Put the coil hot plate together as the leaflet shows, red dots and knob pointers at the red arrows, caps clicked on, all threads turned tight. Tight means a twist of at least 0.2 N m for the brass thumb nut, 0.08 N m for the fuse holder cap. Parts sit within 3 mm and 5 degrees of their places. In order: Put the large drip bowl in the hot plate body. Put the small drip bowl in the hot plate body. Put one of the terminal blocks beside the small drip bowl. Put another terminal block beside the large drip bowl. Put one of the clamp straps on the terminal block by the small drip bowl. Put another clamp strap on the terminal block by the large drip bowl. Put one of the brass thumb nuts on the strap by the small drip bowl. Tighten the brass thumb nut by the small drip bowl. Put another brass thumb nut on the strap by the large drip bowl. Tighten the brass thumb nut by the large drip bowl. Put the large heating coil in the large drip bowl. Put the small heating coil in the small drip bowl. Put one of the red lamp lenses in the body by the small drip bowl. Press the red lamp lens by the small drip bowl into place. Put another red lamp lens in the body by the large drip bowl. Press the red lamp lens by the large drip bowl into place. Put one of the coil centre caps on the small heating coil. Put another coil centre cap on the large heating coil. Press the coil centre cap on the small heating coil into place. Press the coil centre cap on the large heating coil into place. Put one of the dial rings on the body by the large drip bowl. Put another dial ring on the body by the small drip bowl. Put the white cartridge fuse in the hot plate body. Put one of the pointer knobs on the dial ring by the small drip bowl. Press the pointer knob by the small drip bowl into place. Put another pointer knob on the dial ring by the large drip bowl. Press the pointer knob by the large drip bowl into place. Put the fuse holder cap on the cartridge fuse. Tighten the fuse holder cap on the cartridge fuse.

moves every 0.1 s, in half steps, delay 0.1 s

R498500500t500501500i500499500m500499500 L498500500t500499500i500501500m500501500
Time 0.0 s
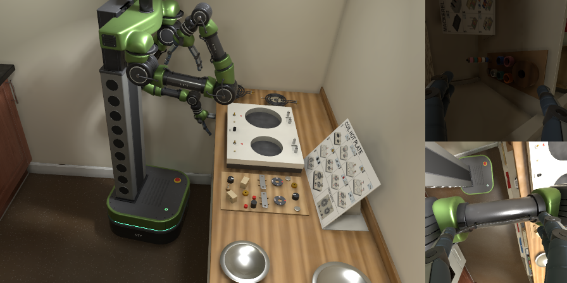C538 R481686620500600500598500481126t500425646i512574647m488574647e528711611 L528840722582554484447584511126t500575645i512426647m488426647e409779745

R502500500502500506500t500509500i500491500m500491500 L492504502500500504500t500491500i500509500m500509500
R510504498502500516500t500512500i500488500m500488500 L480514504502500512500t500488500i500512500m500512500
R520506496504500530500t500511499i500489499m500489499 L458526508504500524500t500489500i500511500m500511500
R530512494506500540500t500510499i500490499m500490499 L436540513508500538500t500489500i500511500m500511500
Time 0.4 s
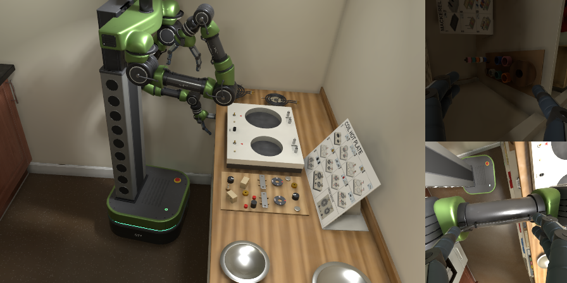C538 R482686620493600501598507481108t500437646i512562647m488562647e527714611 L526842722580558484443581511109t500564646i512438647m488438647e408779745

R536516494508500548500t500511500i500489500m500489500 L414546517510500550500t500489500i500511500m500511500
R540520494508500550500t500512500i500488500m500488500 L400548521513500558500t500489500i500511500m500511500
R538522494508500548500t500512500i500488500m500488500 L394540521513500558500t500489500i500511500m500511500
R534522494508500542500t500512500i500488500m500488500 L398532521510500554500t500489500i500511500m500511500
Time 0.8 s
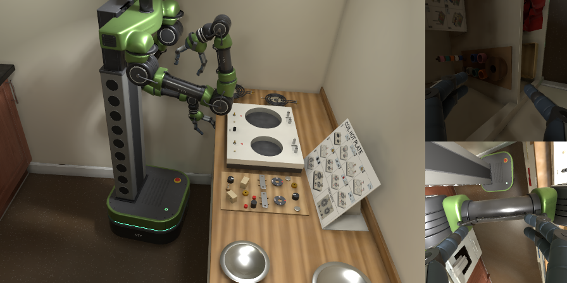C538 R488689619467594506592534482080t500451645i512548647m488548647e523728612 L511850725560579488422561516083t500550646i512451647m488451647e408779745

R526518496506500532500t500512500i500488500m500488500 L412522517508500546500t500489500i500511500m500511500
Rt500512500i500488500m500488500 L432514515506500536500t500489500i500511500m500511500
Rt500512500i500488500m500488500 L454506508506500524500t500489500i500512500m500512500
Rt500505500i500496500m500496500 L474502506504500514500t500488500i500512500m500512500
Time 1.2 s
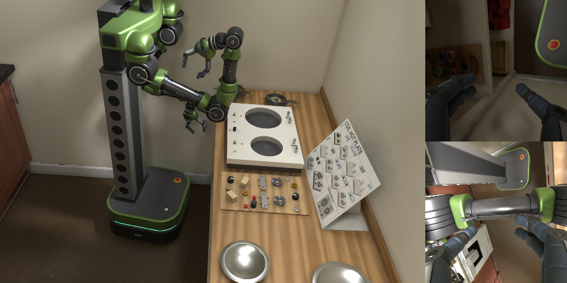C538 R491691618454588508587547483055t500463646i512535647m488535647e521735612 L500853727543590492412544518059t500538646i512463647m488463647e408779745

Rt500519495i500485497m500485497 Lt500487500i500512500m500512500
Rt500503500i500497500m500497500 Lt500487500i500513500m500513500
Rt500518495i500486497m500486497 Lt500493498i500506499m500506499
Rt500495502i500503501m500503501 Lt500480492i500516495m500516495
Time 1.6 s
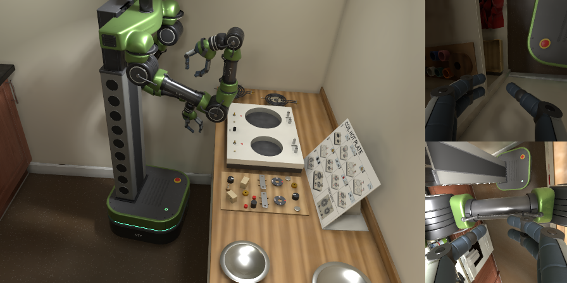C538 R491691618454588508587547483033t500475644i512526646m488526646e521736612 L497853728539592493410539518029t500523646i512477647m488477647e408779745

Lt500493498i500505499m500505499
Lt500484494i500513496m500513496
R496498500 Lt500508504i500496502m500496502
R494498500
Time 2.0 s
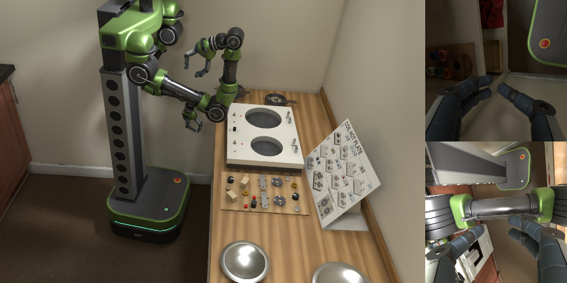C538 R491691618454588508587547483039t500472645i512528646m488528646e521736612 L497853728539592493410539518004t500509641i512488644m488488644e408779745

Rt500499500
hold
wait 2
R498496502 L498498500
R498490502e500492500 L498492500e500492498
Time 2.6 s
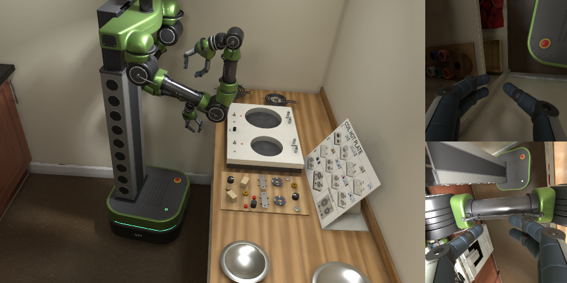C538 R490691618454588508587547483040t500471645i512528646m488528646e521735612 L497853728539592493410539518021t500520645i512482646m488482646e408779745

R498482502e500482500 L498482500e500484498
R498472500e500472500 L500472500e502472498
R496462500e500462500 L500462500e502462498
R496452500e500452500 L500452500e502452498
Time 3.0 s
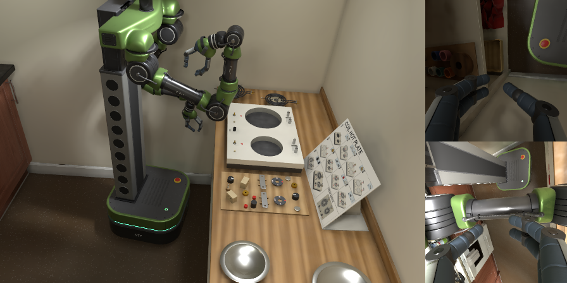C538 R491688618454588508587547483040t500471645i512528646m488528646e521732612 L497850728539592493410539518021t500520645i512482646m488482646e408775745

R496442500e500442500 L498442500e500446500
R498432500e504434500 L498432500e498442500
R498432500e504434500 L498432500e498442500
R498434500e504436500 L498434500e500442498
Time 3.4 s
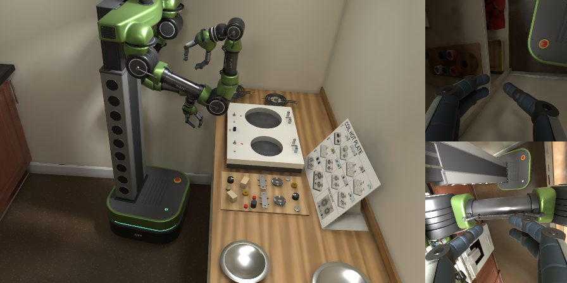C538 R490679618454588508587547483040t500471645i512528646m488528646e521722612 L498841728539592493410540518021t500520645i512482646m488482646e408766745

R498440500e500440500 L498440500e500444498
R498442500e500442500 L498442500e500444498
R496444500e500446500 L498446500e502444498
R496444502e500444500 L498444500e502444498
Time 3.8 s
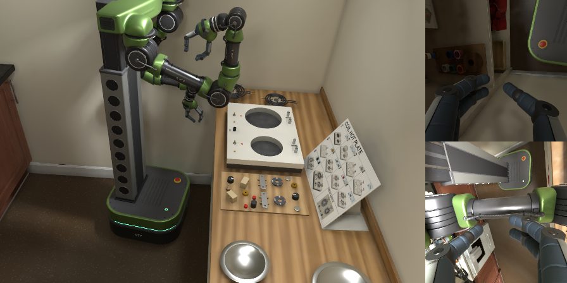C538 R491669618454588508587547483040t500471645i512528646m488528646e522712612 L497831728539592493410539518021t500520645i512482646m488482646e408757745

R496442502e500442500 L498442500e500444498
R498442502e500444500 L498442500e500444498
R498444500e500444500 L498444500e502444498
R498442500e500444500 L498442500e502444498
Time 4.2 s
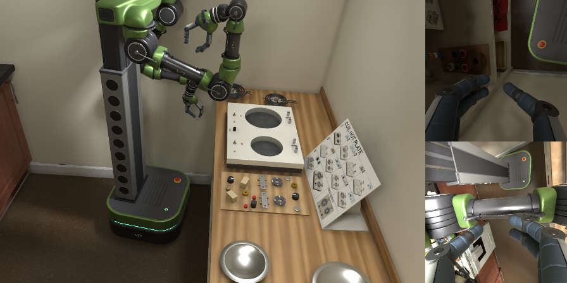C538 R490661618454588508587547483040t500471645i512528646m488528646e522706612 L497823728539592493410539518021t500520645i512482646m488482646e408751745

R496444500e500444500 L500444500e502444498
R496444500e500444500 L500444500e502444498
R496442500e500444500 L498442500e502444498
R498442500e500444500 L498442500e500444498
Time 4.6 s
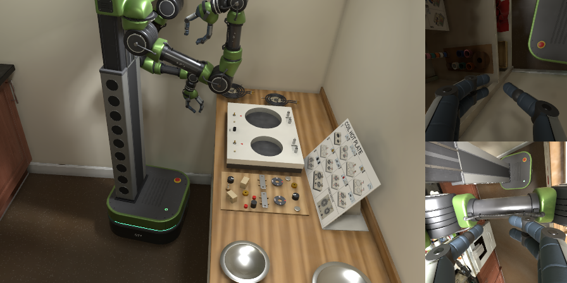C538 R490651618454588508587547483040t500471645i512528646m488528646e522695612 L498813728539592493410539518021t500520645i512482646m488482646e408740745

R498444500e500444500 L498444500e500444498
R498444500e500444500 L498444500e500444498
R498442500e500442500 L498442500e500444498
R496444502e500444500 L498444500e502444498
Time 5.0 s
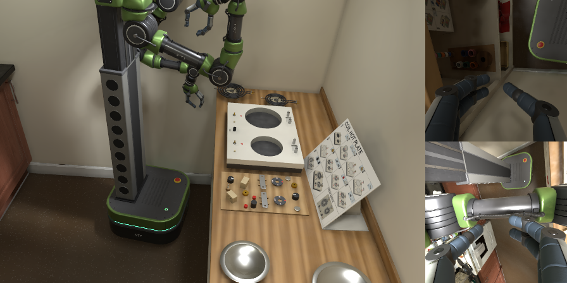C538 R491642618454588508587547483040t500471645i512528646m488528646e522686612 L497804728539592493410539518021t500520645i512482646m488482646e408731745

R496442502e500444500 L498444500e502444498
R496444502e500446500 L498444500e502444498
R498442500e500442500 L498440500e500444498
R498444500e500444500 L498442500e500444498
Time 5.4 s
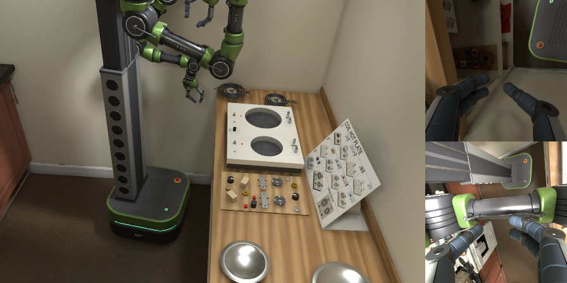C538 R490635618454588508587547483040t500471645i512528646m488528646e522679612 L497797728539592493410539518021t500520645i512482646m488482646e408724745

R498444500e500444500 L498444500e502444498
R496442500e500444500 L498444500e502444498
R496442500e500444500 L498444500e502444498
R496442500e500442500 L498442500e502444498
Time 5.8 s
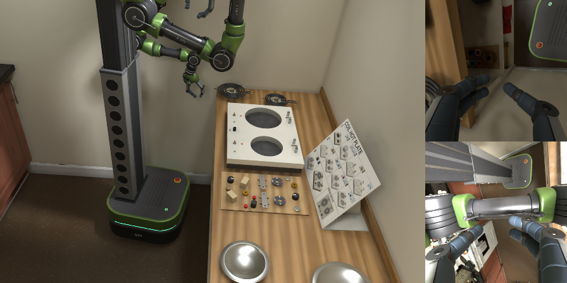C538 R491626618454588508587547483040t500471645i512528646m488528646e522670612 L497788728539592493410539518021t500520645i512482646m488482646e408715745

R496446500e498446500 L498444500e502444498
R496450500e496452500 L498450500e502444498
R498460500e494460500 L498460500e504450498
R498470500e496470500 L498470500e502462498
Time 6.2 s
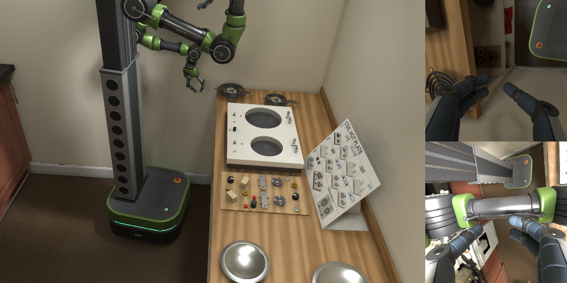C538 R490616618454588508587547483040t500471645i512528646m488528646e521660612 L497778728539592493410539518021t500520645i512482646m488482646e408704745

R498482502
hold
hold
hold
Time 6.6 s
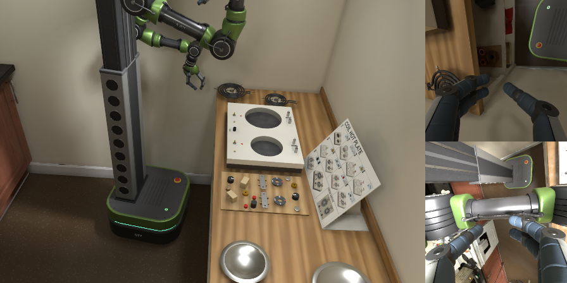C538 R491613618454588508587547483040t500471645i512528646m488528646e521658612 L497775728539592493410539518021t500520645i512482646m488482646e409701745

L520492500498498496500
L546488500498496492500
R496498500 L588480499496496480500
L622476499494496470500
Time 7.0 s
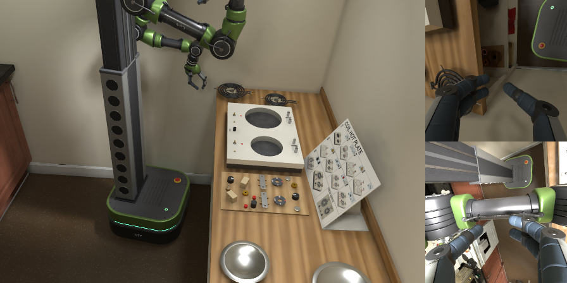C538 R490613618454588508587547483040t500471645i512528646m488528646e521658613 L503774728542590492411543516021t500520645i512482646m488482646e411703743

L652472499492496458500
L668468498492498450500
L674466500490500446500
L670466500490502446500
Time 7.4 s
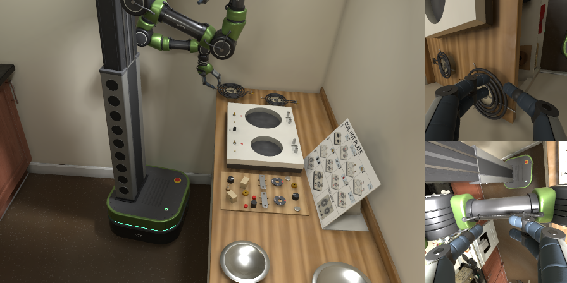C538 R491613618454588508587547483040t500471645i512528646m488528646e521657612 L529770727563577489424564513021t500520645i512482646m488482646e422708739

L656468501492502452500
L634472501494502462500
L604478499496502474500
L574484499498502482500
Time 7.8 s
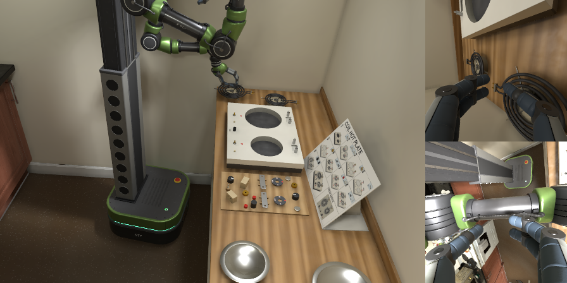C538 R491613618454588508587547483040t500471645i512528646m488528646e521657612 L551765727577562486439579511022t500520645i512482646m488482646e431711737

L542490500
L518494500
hold
hold
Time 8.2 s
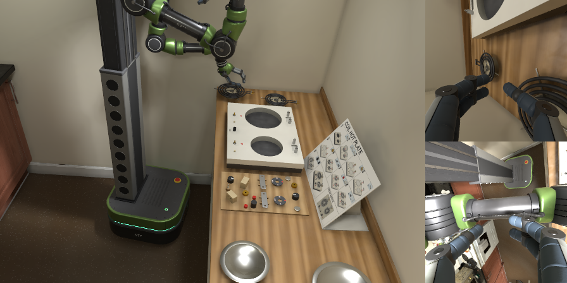C538 R491613618454588508587547483040t500471645i512528646m488528646e521657612 L558764727581557485444582511022t500520645i512482646m488482646e437713736

hold
hold
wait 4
L496498500 B500499500
B502496499
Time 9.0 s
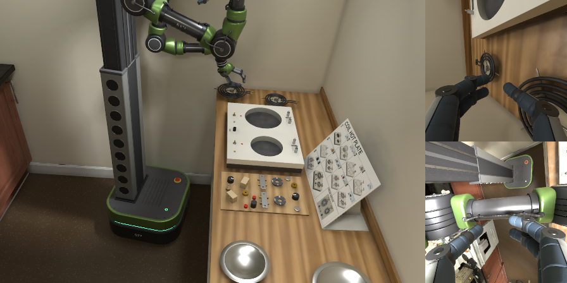C538 R491613618454588508587547483040t500471645i512528646m488528646e521657612 L558764727581557485444582511022t500520645i512482646m488482646e437713736

B504490497
B506485496
B508480495
B511475494
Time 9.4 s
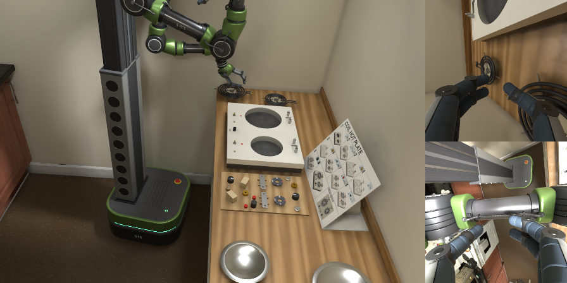C538 R491613614454588508587547482040t500471645i512528646m488528646e521657605 L559764722580557484444582511022t500520645i512482646m488482646e439713730

B513469492
B514465491
B516461490
B517457489
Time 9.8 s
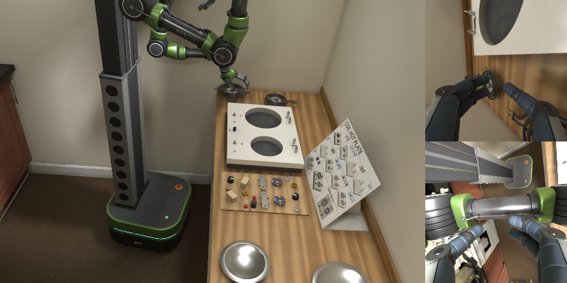C538 R492613600454588509586547480040t500471645i512528646m488528646e522657593 L563764707580557482444582512022t500520645i512482646m488482646e441713719

B519452488
B520448487
B522445486
B523442485
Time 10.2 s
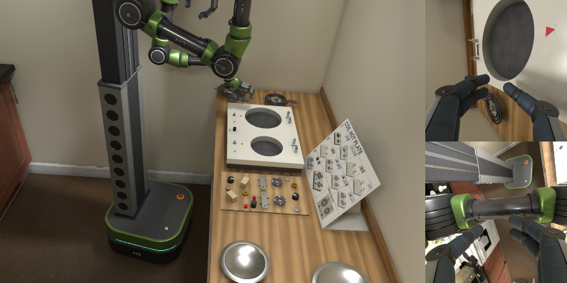C538 R493613577454588511585547477040t500471645i512528646m488528646e523657569 L567764681579557479445582514022t500520645i512482646m488482646e446713698

L498498498 B525439484
B526436484
B526434483
B527432483
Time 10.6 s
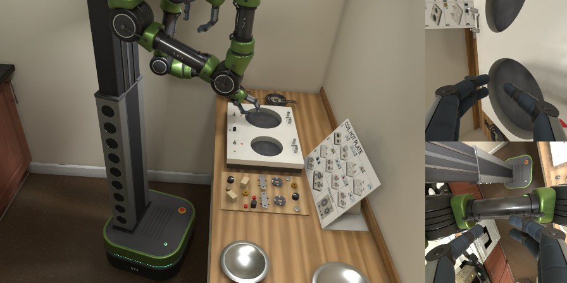C538 R493613547455588513584547474040t500471645i512528646m488528646e522657538 L572764648578557476445582517022t500520645i512482646m488482646e452713670

B527431482
B528430482
B528429482
B529429482
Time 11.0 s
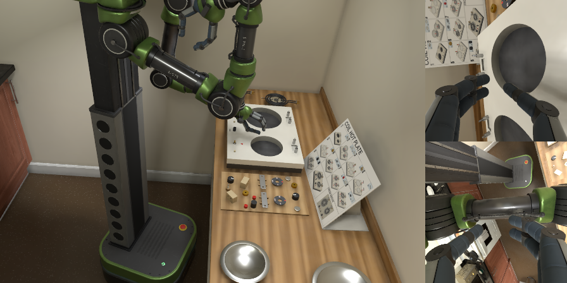C538 R490613508456588516583547469040t500471645i512528646m488528646e519657493 L575764604577557471446582520022t500520645i512482646m488482646e457713629

B528429482
B528429482
B528430482
B527431482
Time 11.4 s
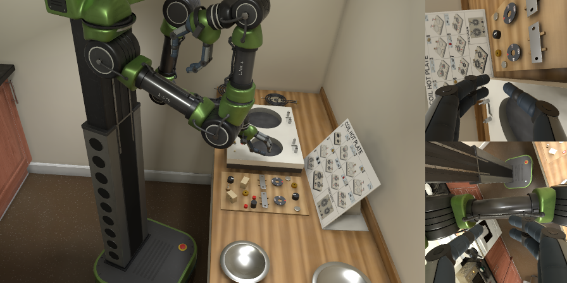C538 R486613473457588518581547464040t500471645i512528646m488528646e514657457 L576764565575557467447582523022t500520645i512482646m488482646e460713596

B526433482
B526435483
B525437484
B524439485
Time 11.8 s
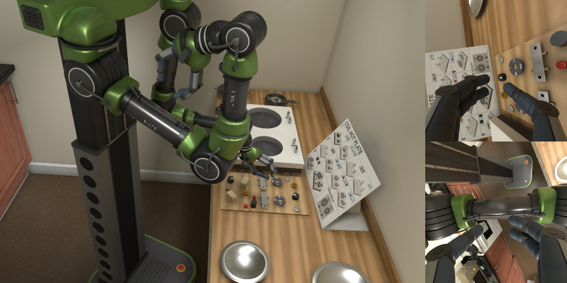C538 R480613440458588520579547460040t500471645i512528646m488528646e508657423 L575763527574557464449582525022t500520645i512482646m488482646e460713565

B523443486
B522447486
B520450487
B519453488
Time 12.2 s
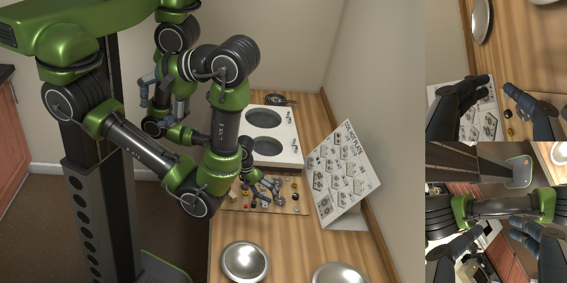C538 R475613413459588522577547457040t500471645i512528646m488528646e501657396 L573764496572557461450582528022t500520645i512482646m488482646e460713539

B517458490
B515463490
B513467491
B512471493
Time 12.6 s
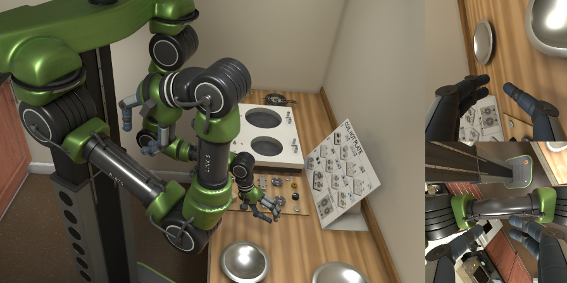C538 R470613393459588523576547455040t500471645i512528646m488528646e496657376 L570763473571557459451582529022t500520645i512482646m488482646e459713521

B510476494
B508482495
R500498506 B505487496
B503492498
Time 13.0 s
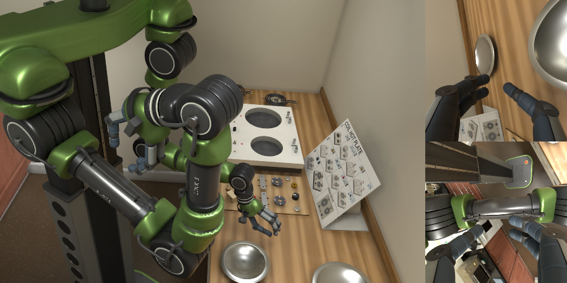C538 R467613383460588524575547453040t500471645i512528646m488528646e494657368 L569763461570557457451582530022t500520645i512482646m488482646e458713513

hold
hold
hold
hold
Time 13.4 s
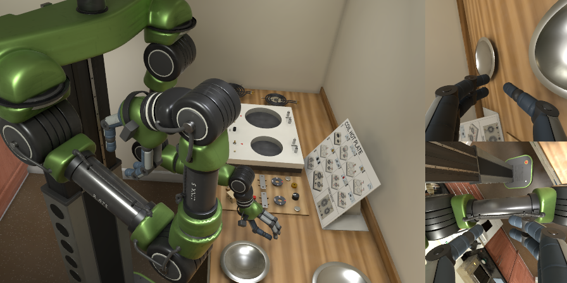C538 R466613381460588524575547453040t500471645i512528646m488528646e493657365 L568763459570557457451582530022t500520645i512482646m488482646e458713511

hold
hold
hold
hold
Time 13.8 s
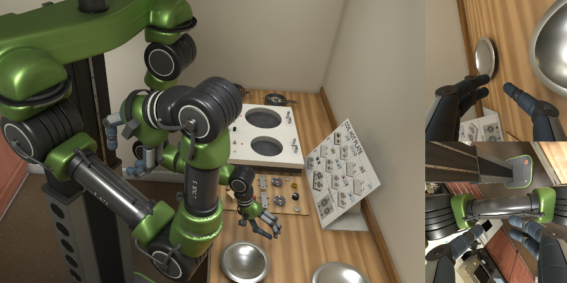C538 R467613382460588524575547453040t500471645i512528646m488528646e493657365 L569764459570557457451582530022t500520645i512482646m488482646e458713511

hold
hold
L512508494
L530518486
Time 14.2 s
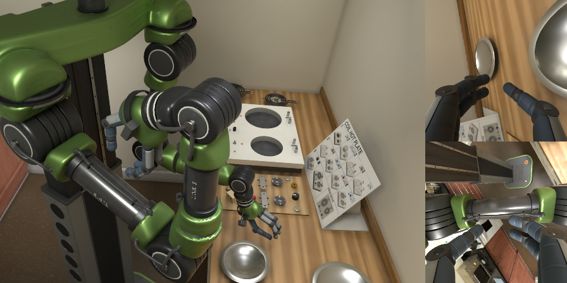C538 R466613382460588524575547453040t500471645i512528646m488528646e493657365 L568764459570557457451582530022t500520645i512482646m488482646e458713511

L560536469
L584550457
L604564447
L612568445500498500500
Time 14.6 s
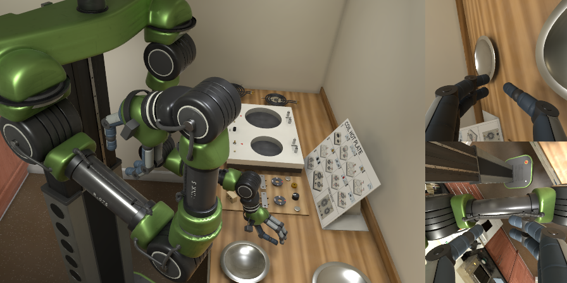C538 R466613382460588524575547453040t500471645i512528646m488528646e493657365 L576768456570557457451582530022t500520645i512482646m488482646e466714508

L604564449
L588554457
L566540467
L546526476
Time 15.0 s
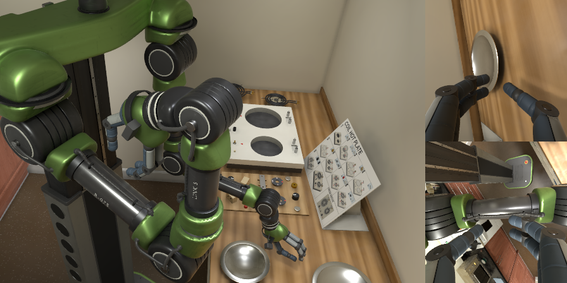C538 R467613381460588524575547453040t500471645i512528646m488528646e493657365 L594780446570557457451582530022t500520645i512482646m488482646e488714498

L526514486
hold
hold
hold
